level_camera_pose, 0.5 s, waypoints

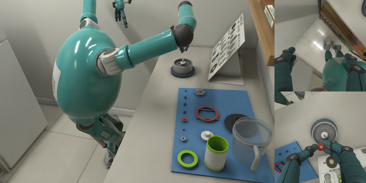R 214 598 1169, -1 100 -1, 52 2 85, 13, tips 0 -15 145, 12 14 146, -12 16 147. L -147 489 1407, 0 100 0, 40 0 -92, 126, tips 0 75 145, 12 -74 147, -12 -74 147. Base. Camera 767, -6 60 80, 100 9 0
R553650542499600499552502585013t500500500i500500500m500500500 L463622602500600500540500408126t500500500i500500500m500500500 B500500500

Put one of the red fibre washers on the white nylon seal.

R554655547500600499553501585000t500510496i500493498m500493497
